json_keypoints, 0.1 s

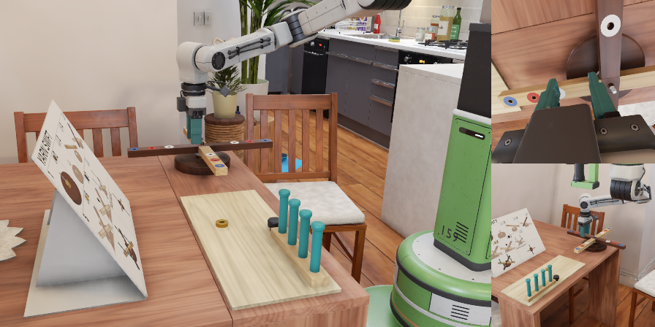R 697 -306 112, 0 0 -100, -6 -100 0, 45. Base. Camera 1038 975 485, -34 -88 -32, -93 36 2
{"arm": {"points": [696.4, -305.5, 231.7, 698.5, -273.7, 111.6, 694.9, -338.3, 111.9]}, "base": [0.0, 0.0, 0.000]}

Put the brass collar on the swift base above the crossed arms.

{"arm": {"points": [701.6, -249.2, 224.4, 703.5, -219.6, 104.4, 700.3, -279.1, 104.4]}, "base": [0.1, -0.2, 0.000]}
